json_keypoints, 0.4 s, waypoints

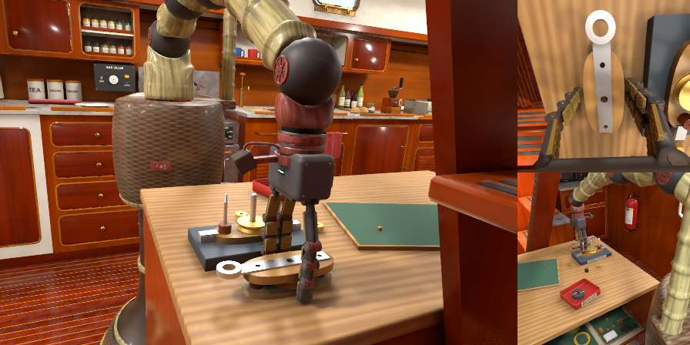R 794 289 21, 0 -1 -100, -95 -30 0, 76. Base. Camera 1246 190 285, -96 10 -25, 9 99 6
{"arm": {"points": [793.5, 289.8, 141.2, 839.4, 303.6, 21.2, 748.1, 274.4, 21.2]}, "base": [0.0, 0.0, 0.000]}

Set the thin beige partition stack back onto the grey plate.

{"arm": {"points": [793.6, 289.8, 141.3, 828.1, 300.0, 21.3, 759.7, 278.1, 21.3]}, "base": [0.1, 0.0, 0.000]}
